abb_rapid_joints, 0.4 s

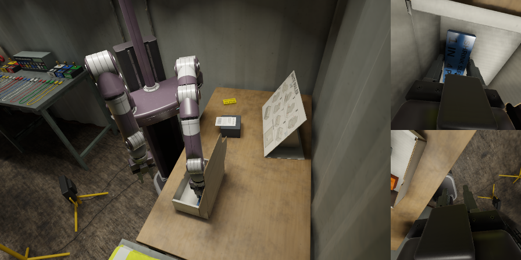R joints 2 44 -11 135 -22 12 20, 382 -217 149, 1 -8 -100, 0 -100 8, 34. L joints -26 66 25 51 -7 37 -17, 523 -15 18, 5 6 -100, -75 -66 -8, 57. Torso joints 779. Base. Camera 1035 -200 928, -69 26 -67, 46 88 -13
T_ROB_R: MoveAbsJ [1.8,44.1,-10.9,134.6,-21.6,12.3,19.6], vmax, fine, tool0;
T_ROB_R: g_MoveTo 34.4;
T_ROB_L: MoveAbsJ [-25.7,65.6,24.8,51.0,-7.2,37.4,-17.2], vmax, fine, tool0;
T_ROB_L: g_MoveTo 57.1;
Set_torso [779.0];
Set_base [0.0,0.0,0.0];

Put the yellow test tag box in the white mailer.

T_ROB_R: MoveAbsJ [1.9,44.0,-10.9,134.8,-21.8,12.2,19.7], vmax, fine, tool0;
T_ROB_L: MoveAbsJ [-25.9,62.9,25.5,52.9,-7.4,37.5,-16.9], vmax, fine, tool0;
Set_base [0.1,0.1,0.0];
